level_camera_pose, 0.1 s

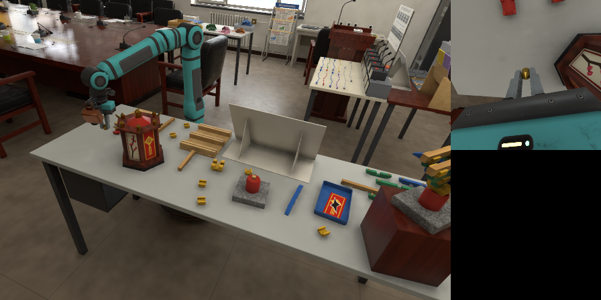R -516 621 1070, 0 100 0, 100 0 -5, 17. Camera 1518, 4 56 83, 100 -7 0
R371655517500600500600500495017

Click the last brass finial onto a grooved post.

R377639517500600500600500495000
